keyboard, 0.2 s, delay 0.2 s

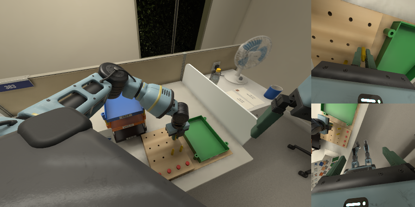R 251 204 100, 0 100 0, 84 0 -54, 110. L 109 602 352, 0 100 1, 94 0 35, 13. Base. Head 32 44. Camera 658, 0 69 72, 100 0 0

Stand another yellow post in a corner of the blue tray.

L> a23 r30 w25 x13
